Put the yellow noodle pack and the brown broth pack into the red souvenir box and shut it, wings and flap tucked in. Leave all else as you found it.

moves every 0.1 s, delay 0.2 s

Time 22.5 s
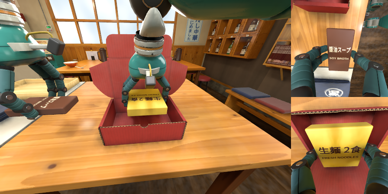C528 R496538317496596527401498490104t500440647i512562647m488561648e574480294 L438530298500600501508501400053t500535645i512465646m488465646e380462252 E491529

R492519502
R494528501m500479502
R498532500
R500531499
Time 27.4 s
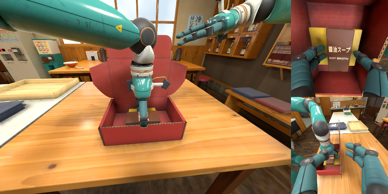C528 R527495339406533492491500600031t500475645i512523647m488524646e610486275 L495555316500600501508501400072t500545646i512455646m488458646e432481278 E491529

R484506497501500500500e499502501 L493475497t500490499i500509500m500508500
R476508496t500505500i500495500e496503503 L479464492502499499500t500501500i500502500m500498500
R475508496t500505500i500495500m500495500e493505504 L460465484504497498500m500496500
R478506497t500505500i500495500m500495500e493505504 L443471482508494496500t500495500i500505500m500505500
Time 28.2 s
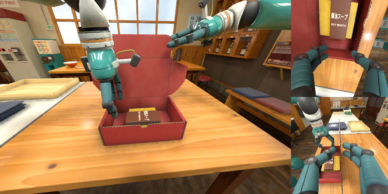C528 R515499337406533492491499600014t500484645i512515647m488515646e607488277 L472538309507599513517512402056t500537645i512463647m488464647e401470269 E491529

R499501500t500505500i500495500m500495500 L450482537516489486500i500503500e464496459
Rt500505500i500494500m500495500 L459481548514490486500t500488497i500509498m500509498
Rt500505500i500495500m500495500 L466478555512491488500t500496499i500503499m500503499
R500501498505500501500t500505498i500496498m500497499 L479482552509494491500t500502500i500500501m500499500
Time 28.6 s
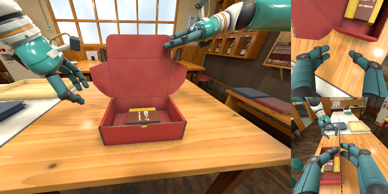C528 R513500337406533492491499600002t500490645i512509647m488510647e606488278 L446531318521589539538530412048t500533645i512468647m488468647e377468249 E491529

R500502495513500502500t500515491i500488493m500489494 L499487543i500497501
R501504491521500502500t500525484i500480488m500481489 L508492529t500504501
R501506489528500502500t500527482i500477487m500480488 L507496513
R502509487535500503500t500526484m500481490
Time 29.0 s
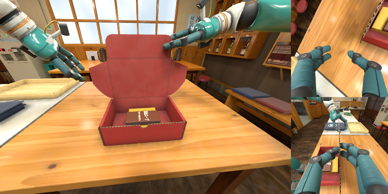C528 R513500337406532494491493599000t500492646i512508647m488508647e608490276 L437523338529580552550534420042t500529645i512470646m488471646e377470249 E491529

R502513485541500503500t500525484i500475487e518523473
R502518486546499503500m500482491e513532469
R502524487550499503500t500524485i500473486e504546466
R501527490552500504500t500524485i500475488m500481490e492557465
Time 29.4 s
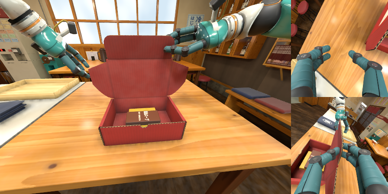C528 R513501331404526511494443582000t500494644i512510647m488505645e615497266 L439522344529580553549535420046t500532645i512469647m488469646e379470252 E491528

R501529494550500504500
R500526498548500503500i500478489m500477488
R500525501548500503500
R500525503545499503500 L500499501
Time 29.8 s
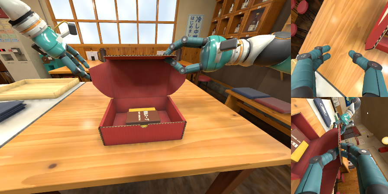C528 R514507327403508523499404529000t500495644i512508646m488509646e613519252 L439522344529580553549535420046t500532645i512469647m488469646e379470252 E491529

R499521504535499503500e465526494
R499515504522500501500t500516491i500486494m500482492e480512499
R500507502504500499500t500504498i500497499m500495499 L500500501
R500500500491500498500t500499500i500501500m500499500
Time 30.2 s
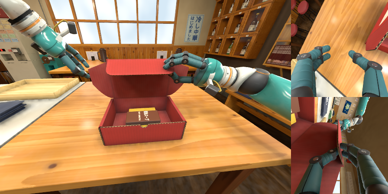C528 R514515327403484521505410456000t500495644i512508646m488511647e595537245 L439522344529580553549535420046t500532645i512469647m488469646e379470252 E491529

R500495498489500498500t500498500i500502500m500501500
R500490497491500498500t500496500i500503499m500502499
R503488497492500499500t500494500i500504499m500504499
R509489497493500499500t500485501i500512499m500512500
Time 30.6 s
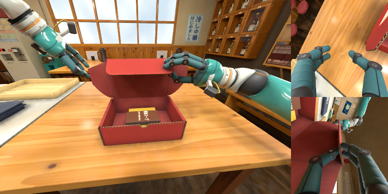C528 R514515327403485521504410457001t500494644i512510647m488513647e596536245 L439522344529580553549535420046t500532645i512469646m488469646e379470252 E491529

R518493496t500478501i500520498m500518500
R526496497497500499500i500520498m500514500
R530501501493500498500i500516498e520488495
R530505507486501495500t500496500i500505500e526479499
